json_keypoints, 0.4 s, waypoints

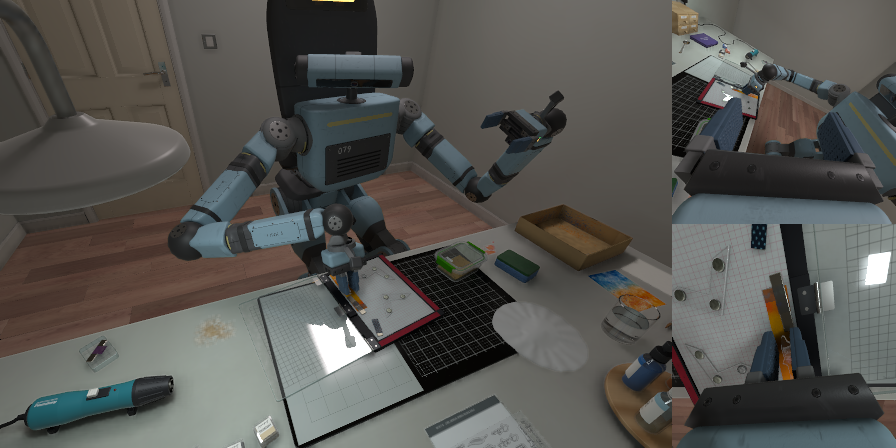R 542 -330 32, 39 -3 -92, -9 -100 0, 17. L 555 125 349, -19 -98 -7, -93 16 34, 94. Camera 986 -672 595, -69 46 -56, 55 84 2
{"right": {"points": [495.5, -326.0, 142.3, 544.1, -311.2, 32.0, 540.8, -348.4, 31.9]}, "left": {"points": [578.4, 242.7, 357.5, 502.4, 134.3, 368.3, 608.2, 116.1, 330.0]}}

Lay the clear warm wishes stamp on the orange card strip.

{"right": {"points": [495.9, -343.5, 171.8, 543.4, -318.9, 62.7, 540.4, -356.0, 59.5]}, "left": {"points": [578.5, 242.6, 357.4, 502.4, 134.2, 368.2, 608.3, 116.1, 330.0]}}
